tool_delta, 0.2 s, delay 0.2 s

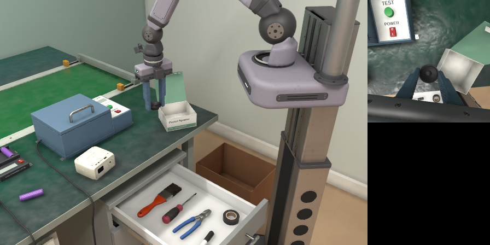R -110 644 1182, -1 100 1, 82 0 57, 48. Camera 1512, 0 52 85, 100 0 0

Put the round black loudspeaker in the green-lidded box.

R494581505499499526496
